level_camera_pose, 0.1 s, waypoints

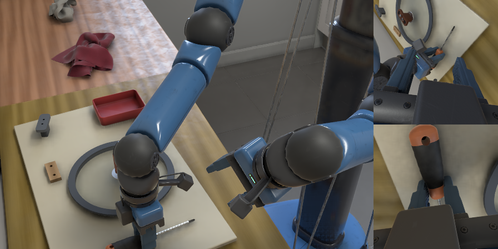R -94 772 611, 0 100 0, -48 0 88, 26. L 61 597 588, -47 74 48, 52 67 -53, 60. Base. Camera 801, -1 62 78, 100 1 0
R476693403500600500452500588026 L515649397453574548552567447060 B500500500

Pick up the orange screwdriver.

R477691403500600500452500588001 L515647397453574548553567448060
